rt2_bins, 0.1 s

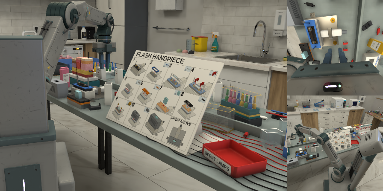R 519 -364 155, 0 0 -100, 35 -94 0, 21. Base. Camera -893 -51 384, 91 -34 -25, -34 -94 2

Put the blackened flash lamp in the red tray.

0 129 148 126 128 128 128 218 128 128 128
